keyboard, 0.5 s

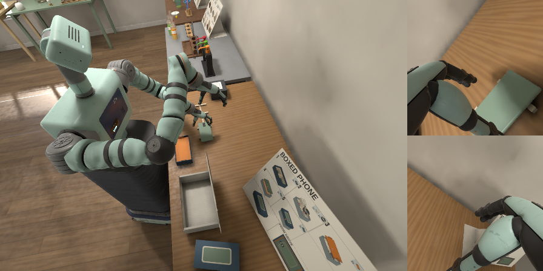R -15 537 574, 0 100 0, 99 0 -10, 81, tips 13 -10 103, 18 89 104, 3 90 105. L -84 825 706, 1 100 -3, -100 1 0, 81, tips 13 9 104, 18 -84 106, 3 -88 105. Base. Camera 1692, -7 79 60, 100 9 0

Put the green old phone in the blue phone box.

L> d11 f2 w4 i1 q7 x1
